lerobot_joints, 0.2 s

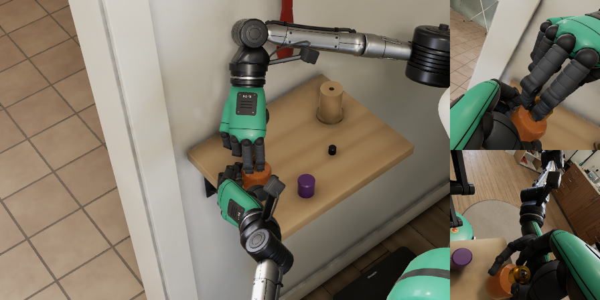R joints 79 21 -60 71 103 -94 -71, 497 -35 90, -2 3 -100, -49 87 4, 22, tips 15 23 124, 24 61 125, 6 60 126, -10 42 56, -22 42 51. L joints 49 47 -70 115 -2 -28 135, 503 -40 39, 19 -90 -40, -98 -20 -2, 44, tips 15 -13 124, 21 -72 126, 4 -74 126, -12 -74 122, -27 -89 109. Torso joints 229. Camera -20 659 1083, 43 -51 -74, -80 -59 -6
{"right_j1.pos": 78.7, "right_j2.pos": 21.1, "right_j3.pos": -60.2, "right_j4.pos": 71.4, "right_j5.pos": 102.7, "right_j6.pos": -94.0, "right_j7.pos": -70.7, "right_grip.pos": 23, "right_thumb_x.pos": 15.4, "right_thumb_y.pos": 23.4, "right_thumb_z.pos": 124.4, "right_index_x.pos": 24.0, "right_index_y.pos": 60.9, "right_index_z.pos": 124.8, "right_middle_x.pos": 6.4, "right_middle_y.pos": 60.5, "right_middle_z.pos": 125.6, "right_ring_x.pos": -10.2, "right_ring_y.pos": 42.5, "right_ring_z.pos": 55.8, "right_little_x.pos": -22.0, "right_little_y.pos": 42.1, "right_little_z.pos": 50.5, "left_j1.pos": 48.9, "left_j2.pos": 47.0, "left_j3.pos": -69.7, "left_j4.pos": 115.1, "left_j5.pos": -1.9, "left_j6.pos": -27.8, "left_j7.pos": 135.5, "left_grip.pos": 46, "left_thumb_x.pos": 15.2, "left_thumb_y.pos": -13.5, "left_thumb_z.pos": 124.3, "left_index_x.pos": 21.1, "left_index_y.pos": -72.0, "left_index_z.pos": 125.7, "left_middle_x.pos": 4.3, "left_middle_y.pos": -73.8, "left_middle_z.pos": 125.6, "left_ring_x.pos": -12.2, "left_ring_y.pos": -73.5, "left_ring_z.pos": 121.6, "left_little_x.pos": -26.9, "left_little_y.pos": -88.7, "left_little_z.pos": 109.5, "t1.pos": 229.2}

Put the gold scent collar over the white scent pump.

{"right_j1.pos": 78.6, "right_j2.pos": 21.0, "right_j3.pos": -60.2, "right_j4.pos": 71.2, "right_j5.pos": 102.7, "right_j6.pos": -94.0, "right_j7.pos": -70.9, "right_grip.pos": 8, "right_thumb_x.pos": 16.9, "right_thumb_y.pos": 38.7, "right_thumb_z.pos": 121.2, "right_index_x.pos": 22.8, "right_index_y.pos": 54.4, "right_index_z.pos": 122.7, "right_middle_x.pos": 5.5, "right_middle_y.pos": 52.1, "right_middle_z.pos": 121.8, "right_ring_x.pos": -10.6, "right_ring_y.pos": 42.0, "right_ring_z.pos": 56.4, "right_little_x.pos": -21.6, "right_little_y.pos": 42.1, "right_little_z.pos": 50.4, "left_j1.pos": 48.8, "left_j2.pos": 46.8, "left_j3.pos": -69.8, "left_j4.pos": 114.6, "left_j5.pos": -1.7, "left_j6.pos": -27.7, "left_j7.pos": 135.7, "left_grip.pos": 31, "left_thumb_x.pos": 14.5, "left_thumb_y.pos": -42.6, "left_thumb_z.pos": 118.3, "left_index_x.pos": 20.8, "left_index_y.pos": -56.2, "left_index_z.pos": 122.2, "left_middle_x.pos": 4.1, "left_middle_y.pos": -63.2, "left_middle_z.pos": 122.3, "left_ring_x.pos": -11.4, "left_ring_y.pos": -68.3, "left_ring_z.pos": 120.5, "left_little_x.pos": -31.7, "left_little_y.pos": -89.2, "left_little_z.pos": 109.6, "t1.pos": 229.0}
